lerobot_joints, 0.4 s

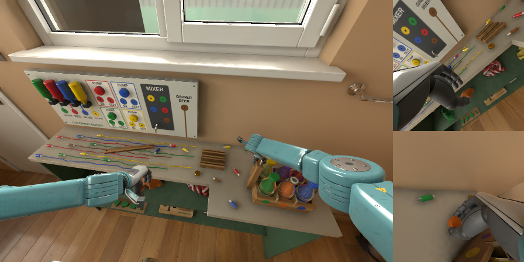R joints 70 12 -104 43 46 -67 110, 602 -243 15, 0 0 -100, 55 -83 0, 29, tips 15 23 125, 21 68 126, 4 67 125. L joints 35 65 -69 134 13 -71 77, 360 242 101, -1 0 -100, -100 0 1, 35, tips 15 -22 124, 21 -72 126, 4 -72 126. Torso joints 380. Base. Camera 126 12 641, 72 10 -69, 14 -99 0
{"right_j1.pos": 70.3, "right_j2.pos": 12.3, "right_j3.pos": -104.4, "right_j4.pos": 43.4, "right_j5.pos": 45.9, "right_j6.pos": -67.2, "right_j7.pos": 110.4, "right_grip.pos": 30, "right_thumb_x.pos": 15.1, "right_thumb_y.pos": 23.5, "right_thumb_z.pos": 124.5, "right_index_x.pos": 21.2, "right_index_y.pos": 68.0, "right_index_z.pos": 125.9, "right_middle_x.pos": 4.2, "right_middle_y.pos": 67.3, "right_middle_z.pos": 125.4, "left_j1.pos": 34.7, "left_j2.pos": 64.7, "left_j3.pos": -69.1, "left_j4.pos": 134.3, "left_j5.pos": 13.4, "left_j6.pos": -70.7, "left_j7.pos": 76.7, "left_grip.pos": 37, "left_thumb_x.pos": 15.0, "left_thumb_y.pos": -22.1, "left_thumb_z.pos": 124.4, "left_index_x.pos": 21.4, "left_index_y.pos": -72.4, "left_index_z.pos": 125.6, "left_middle_x.pos": 4.1, "left_middle_y.pos": -72.3, "left_middle_z.pos": 125.6, "t1.pos": 380.0, "forward.pos": 0.0, "left.pos": 0.0, "turn_left.pos": 0.0}

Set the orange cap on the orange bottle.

{"right_j1.pos": 70.2, "right_j2.pos": 12.2, "right_j3.pos": -104.4, "right_j4.pos": 43.2, "right_j5.pos": 46.0, "right_j6.pos": -67.1, "right_j7.pos": 110.3, "right_grip.pos": 11, "right_thumb_x.pos": 16.1, "right_thumb_y.pos": 37.1, "right_thumb_z.pos": 121.3, "right_index_x.pos": 20.3, "right_index_y.pos": 58.2, "right_index_z.pos": 123.3, "right_middle_x.pos": 4.1, "right_middle_y.pos": 62.9, "right_middle_z.pos": 123.7, "left_j1.pos": 34.7, "left_j2.pos": 64.7, "left_j3.pos": -69.0, "left_j4.pos": 134.3, "left_j5.pos": 13.5, "left_j6.pos": -70.7, "left_j7.pos": 76.7, "left_grip.pos": 37, "left_thumb_x.pos": 15.0, "left_thumb_y.pos": -21.6, "left_thumb_z.pos": 124.4, "left_index_x.pos": 21.3, "left_index_y.pos": -72.3, "left_index_z.pos": 125.6, "left_middle_x.pos": 4.1, "left_middle_y.pos": -72.9, "left_middle_z.pos": 125.6, "t1.pos": 379.9, "forward.pos": 0.0, "left.pos": 0.0, "turn_left.pos": 0.0}
